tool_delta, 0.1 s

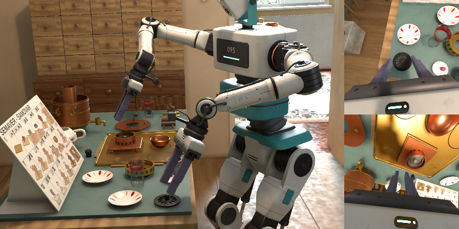R -242 541 1856, -47 87 -13, 26 0 -97, 21. L -38 605 1326, -48 87 -13, -26 0 97, 71. Base. Camera 675, -1 28 96, 100 4 0

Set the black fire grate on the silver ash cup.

R481451490500513500500 L501499502501501500494 B500500500
